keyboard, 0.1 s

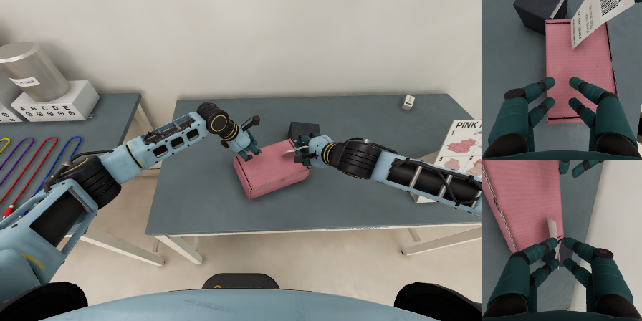R 200 477 383, -20 68 70, -19 -73 66, 7, tips 19 -13 130, 19 11 131, -19 10 131, -19 -12 131. L 39 529 416, 51 84 18, 32 1 -95, 20, tips 19 18 131, 19 -18 131, -19 -19 132, -19 19 131. Base. Head 0 55. Camera 1462, 0 82 57, 100 0 0

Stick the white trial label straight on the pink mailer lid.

R> a10 f1 s2 i1 j1
